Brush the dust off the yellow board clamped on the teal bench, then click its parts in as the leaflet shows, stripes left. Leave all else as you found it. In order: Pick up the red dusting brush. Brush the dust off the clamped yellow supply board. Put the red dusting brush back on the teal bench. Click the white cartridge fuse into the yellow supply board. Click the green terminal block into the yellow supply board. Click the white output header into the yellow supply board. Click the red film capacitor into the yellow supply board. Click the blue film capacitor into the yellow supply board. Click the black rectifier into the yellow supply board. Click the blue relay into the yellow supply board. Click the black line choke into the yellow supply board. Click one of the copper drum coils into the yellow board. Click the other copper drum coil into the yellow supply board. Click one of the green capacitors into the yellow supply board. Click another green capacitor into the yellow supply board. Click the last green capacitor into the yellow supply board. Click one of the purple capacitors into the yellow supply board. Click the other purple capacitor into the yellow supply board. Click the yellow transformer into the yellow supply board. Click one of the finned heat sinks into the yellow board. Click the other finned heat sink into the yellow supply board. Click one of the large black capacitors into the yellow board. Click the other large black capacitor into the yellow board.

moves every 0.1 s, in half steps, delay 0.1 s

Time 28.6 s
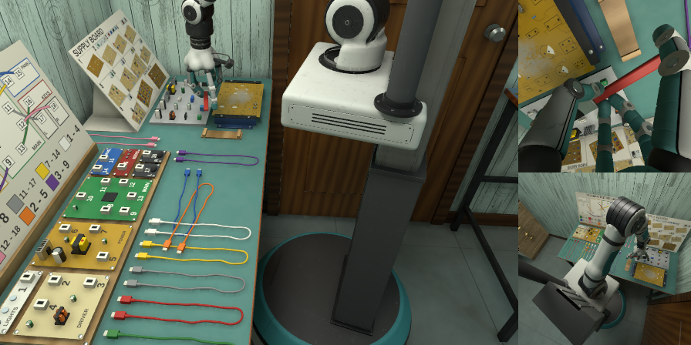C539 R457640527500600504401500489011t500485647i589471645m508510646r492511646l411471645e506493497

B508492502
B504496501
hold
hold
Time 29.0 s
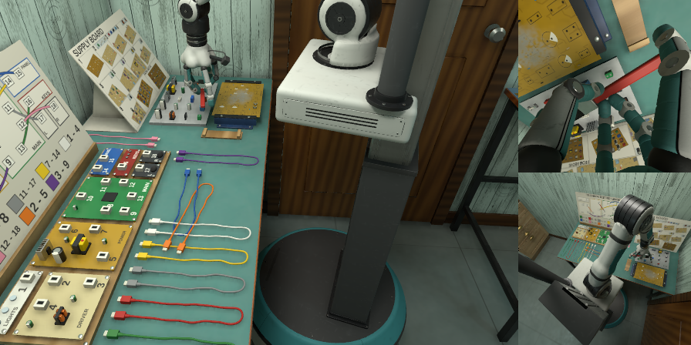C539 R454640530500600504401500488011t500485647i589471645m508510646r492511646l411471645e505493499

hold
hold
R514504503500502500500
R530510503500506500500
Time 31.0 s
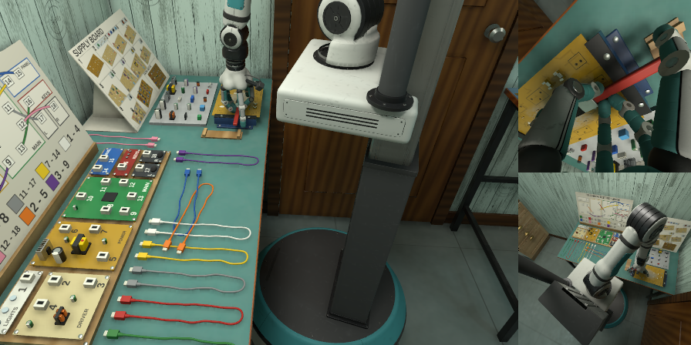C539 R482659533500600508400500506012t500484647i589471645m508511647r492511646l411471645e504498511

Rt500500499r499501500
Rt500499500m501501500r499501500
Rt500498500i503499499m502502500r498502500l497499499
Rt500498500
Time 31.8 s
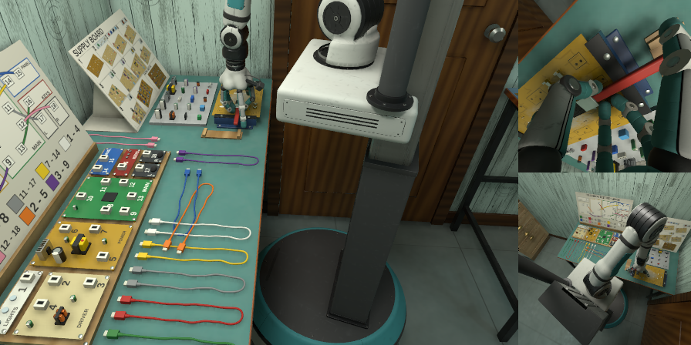C539 R482659533500600508400500506019t500482647i601467639m510514647r490514646l399467639e504498511

Ri509497493l492497493
R502500499i506498495l494498495
R502504499
R500508500i502499498
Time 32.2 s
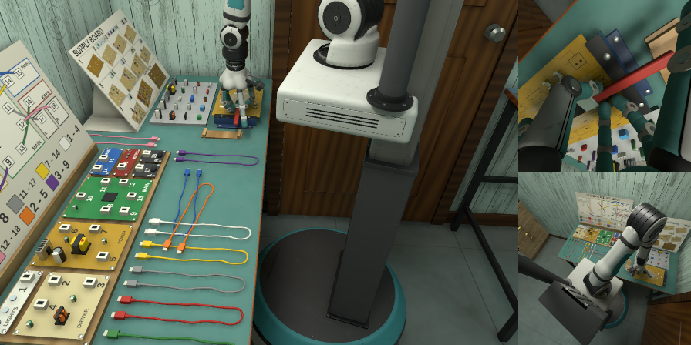C539 R482659533500600508400500506019t500482647i612464630m510514647r490514646l388464630e504499511

R500506500
hold
R503504501m500501501
Rt500499500
Rm500502501
hold
Rt500501500m500500501r501499500l500500499
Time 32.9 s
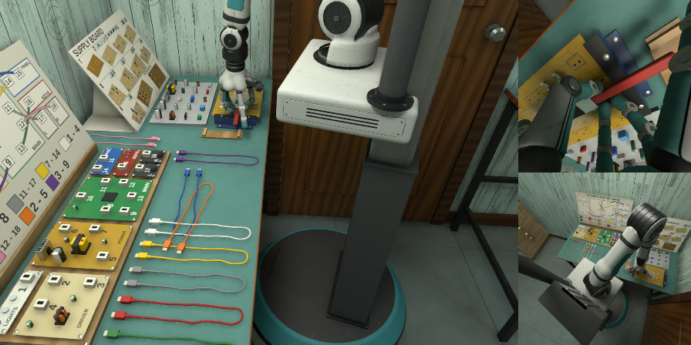C539 R482659533500600508400500506019t500482646i613463629m510513646r490514646l388463630e504499511

Rt500504500m498497501r503496500
hold
Rt500504500m497497500r503496500
Rt500506497i499500501m497497498r503496497l499500500
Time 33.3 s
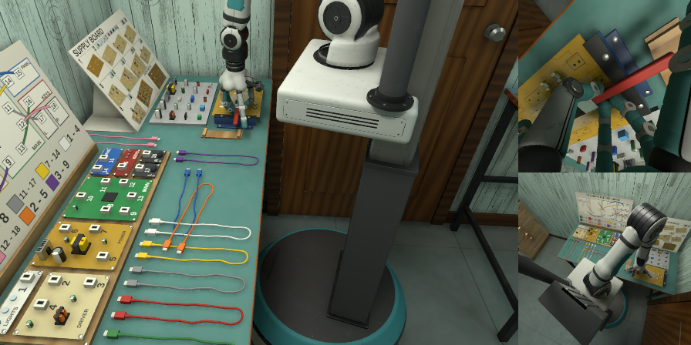C539 R482659533500600508400500506014t500485647i613463629m509511647r492512647l388464629e504499511

Rt500518488i496501503m491487490r509486489l501500502
Rt500528478i494502505m485479482r515478481l504501504
Rt500530476i494502505m485477480r515477480l506502505
Ri494502505l506502505
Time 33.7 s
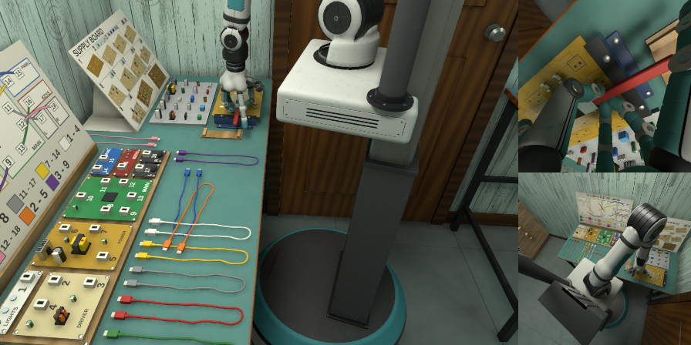C539 R482660533500600508400500506009t500487645i608465633m506511645r494511645l391464632e503499511

Ri494502505m487477481l506502505
Ri494502505r513477481l506502505
Ri494502504l506502505
Ri494502504l506502504
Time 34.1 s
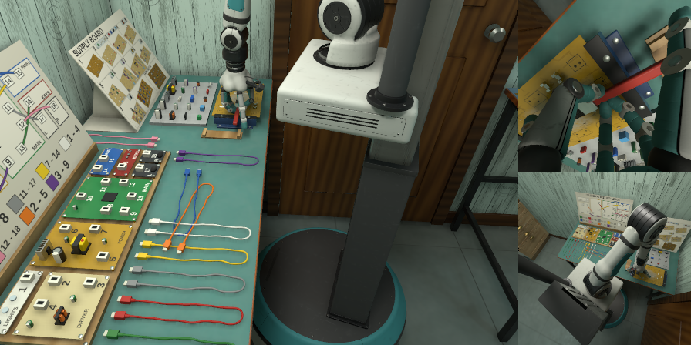C539 R482660533500600508400500506009t500487645i601467639m506511645r494511645l397467638e503499511

R501496502
R501478502500500500500i495502503m488476481r513476481l503501502
R501458506498498497500r512476481l504502503
R503458524490488483500
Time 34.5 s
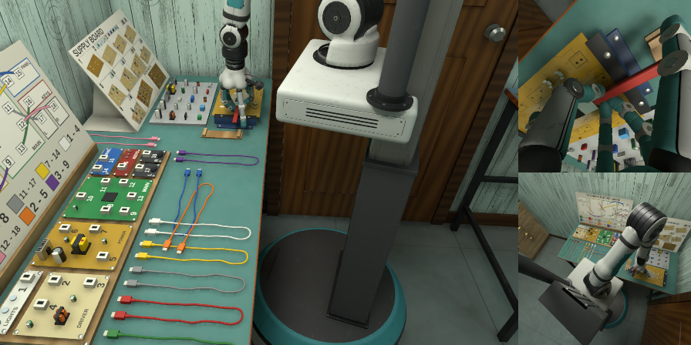C539 R482655534501600507400501505009t500487645i595469643m506510645r494511645l402468641e506496509

R501468541481478472500i497501501l502501501
R502480557476468461500
R503488571473460448500i497501501m488476481
R504494580474456438500i497501501l501500500
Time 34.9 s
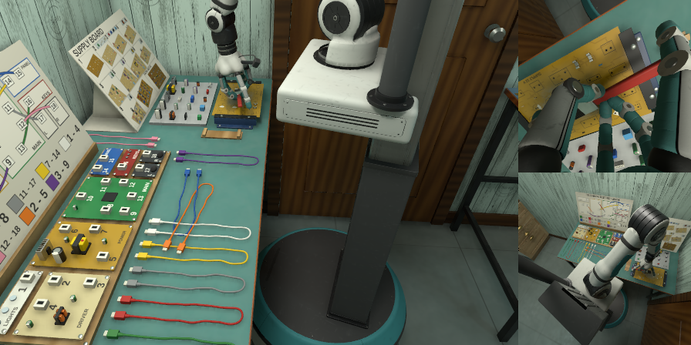C539 R483650545529595494406528481009t500487645i591470644m506510645r494511645l405469643e503502515

R502498581481454434500m489476481r511476481l503500501
R504500577488454435500
R505500570494456436500m489477482l504501502
R504510549498466450500
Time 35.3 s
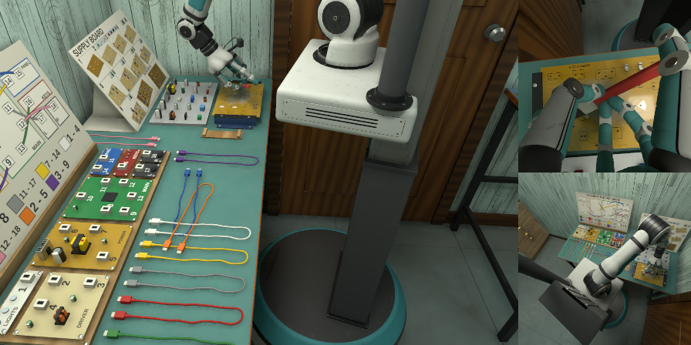C539 R485649562571571501439561449008t500487645i589471645m506509644r494511645l408470644e489524522

R502528520501480471500
R503532498502490487500
R502520487
R500508484502498499500m491475481l501501500
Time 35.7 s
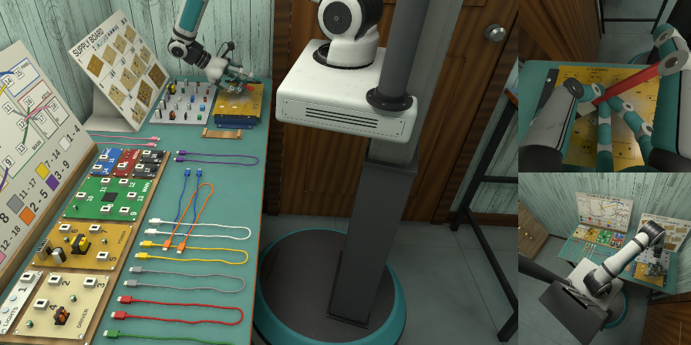C539 R485654564579561508453569444009t500487645i589471645m504511645r492509645l410470645e484534523

R501504483
R501500486
R502500487m493474481r513478482
R502500487
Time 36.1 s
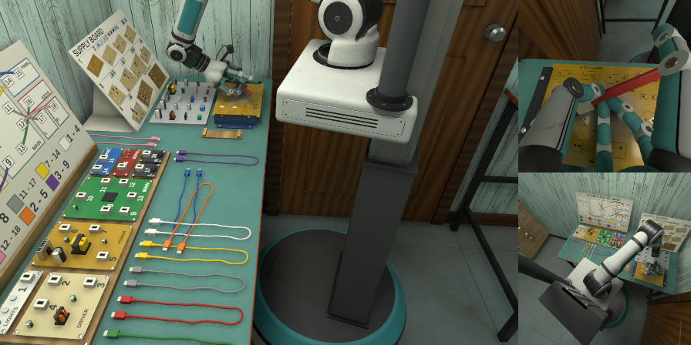C539 R485655561579560509454569445009t500487645i589471645m504511644r492509645l411471645e483533521

R502500485
R501498486m494474482
R501498486
R501500486
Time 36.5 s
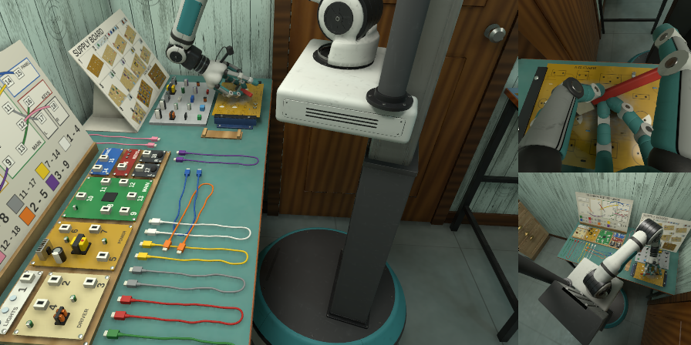C539 R485655558579560509454569445009t500486645i589471645m504511644r492509645l411471645e482532520

R501500486m495473482r513479483
R501498486
R501498486
R502500487
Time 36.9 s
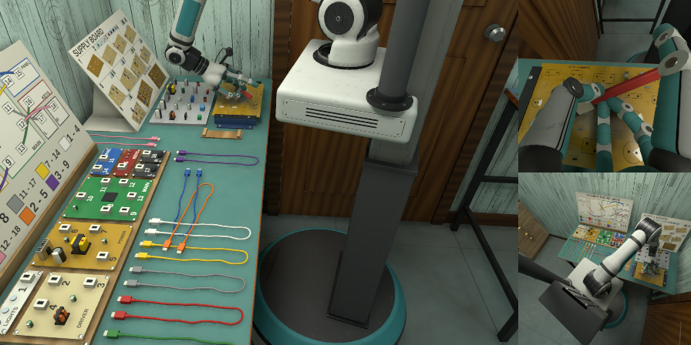C539 R485655555579560509454569445009t500486645i589471645m504510645r492509645l411471645e482532518

R502500487t499530476m496473481
R501498486
R502498485
R503500486
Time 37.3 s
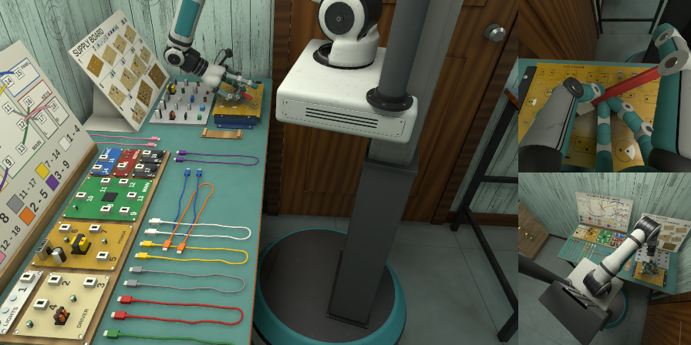C539 R484655552579560509454569445009t500486645i589471645m505510645r492509645l411471645e481531517

R502500487t499530476m497472481r513480484
R501500486t499530476
R501500486t499530476
R501500486t499530476
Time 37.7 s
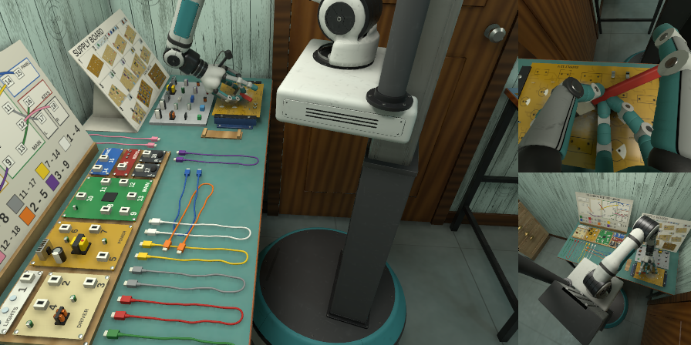C539 R484655549579560509454569445008t500486645i589471645m505510645r492509645l411471645e481530515

R501498486t498530476m497472481
R501498486t498530476m498472481r512481485
R502500487t498530476
R502500487t498530476
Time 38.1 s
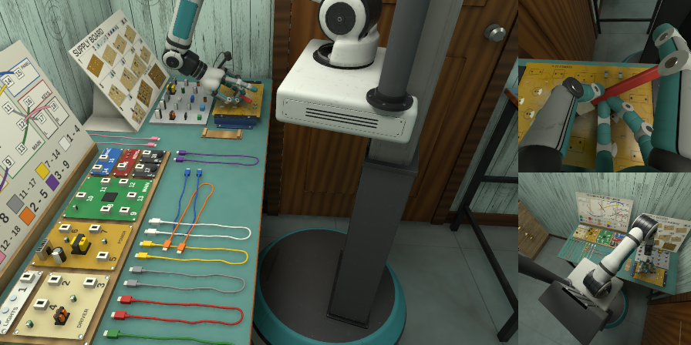C539 R484655546579560509454569445008t500486645i589471645m505510645r493508645l411471645e480530514

R501498486t498531476
R501498486t498531475m498471481
R501500486t498531475
R502500487t498531476m499471481
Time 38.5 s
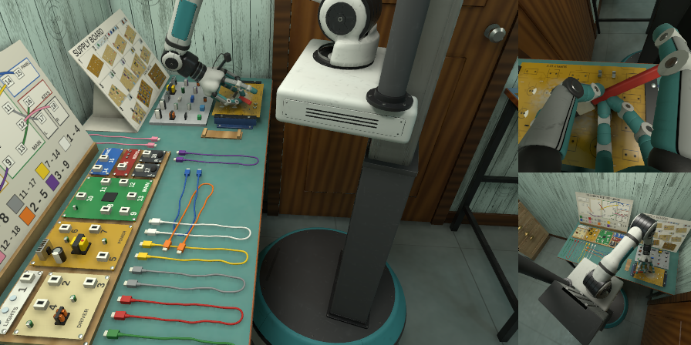C539 R484655543579560509454569445008t500486645i589471645m506510645r493509645l411471645e479529512

R502500487t498531476r511482486
R502500487t498531475
R501498486t498531475
R501498486t498531475
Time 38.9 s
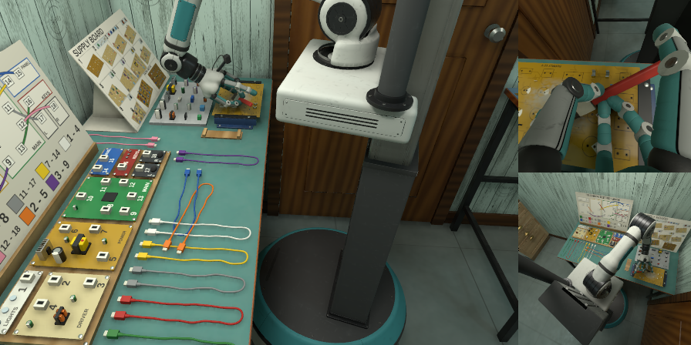C539 R484655540579560509454569445008t500486645i589471645m506510645r493509645l411471645e479528511

R503500486t498531475
R503500486t498531475m499471481r510482487
R502500487t498531475
R501500486t498531475
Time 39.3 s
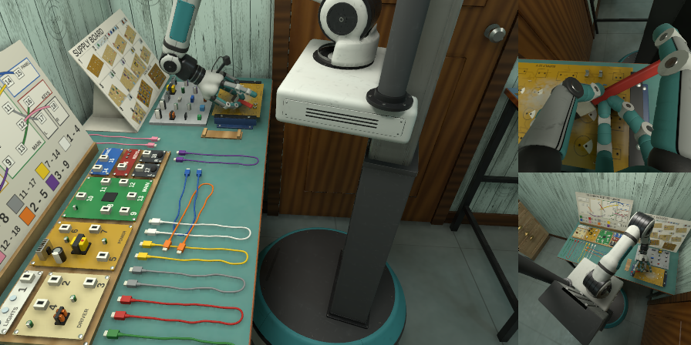C539 R484655537579560509454569445008t500486645i589471645m506509645r493508645l411471645e478528509

R501500486t498531475
R501498486t498531475
R502498487t498531475
R501498486t498531475m500471481r509483488
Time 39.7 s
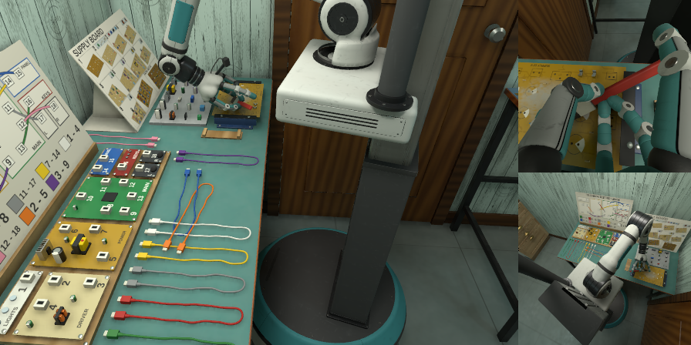C539 R483655534579560509454569445008t500486646i589471645m506509645r493508644l411471645e478527507

R501494483t498531475
R502482480t498532475
R501466478t498532474
R501468483t498532474r507482488
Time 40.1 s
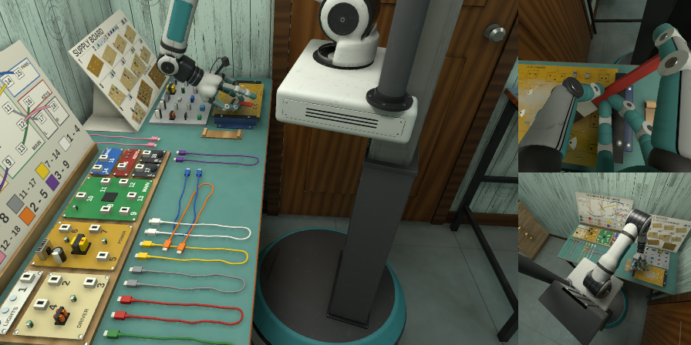C539 R483651530579560509454569445009t500486645i589471645m510508645r497510644l411471645e478523504

R500482493t498531474m496473481r504481488
Rt498531474m495473481
Rt498531475
Rt498531475r503480489
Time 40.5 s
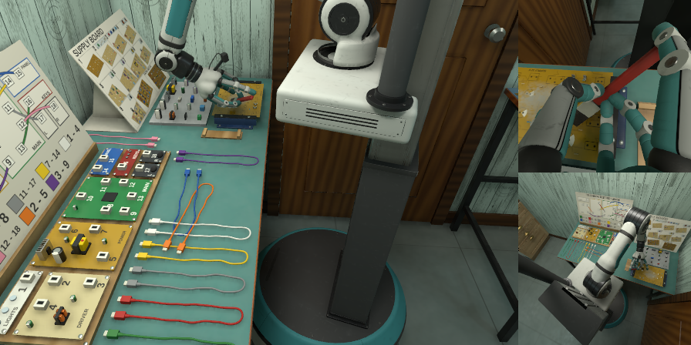C539 R483649529579560509454569445009t500486645i589470645m510508645r497510644l411471645e479522504

Rt498531475
R503498505t499531475r502480489
R508500525t499531474r502480488
R512500551
R518500587
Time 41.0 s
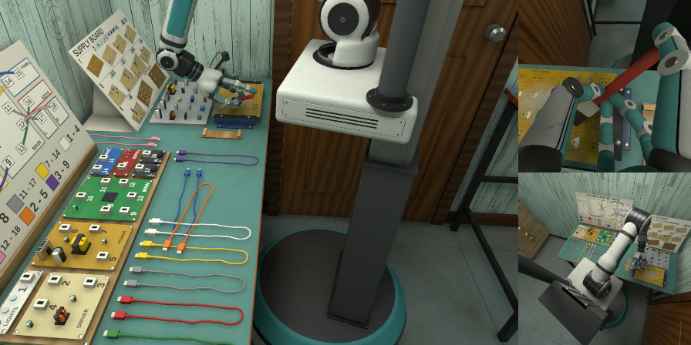C539 R484649534579560509454569445009t500486645i589470645m510508645r497510645l411471645e480523507

R524498617
R529500625t499531475m494474481r501479489
R528502616
R520512579
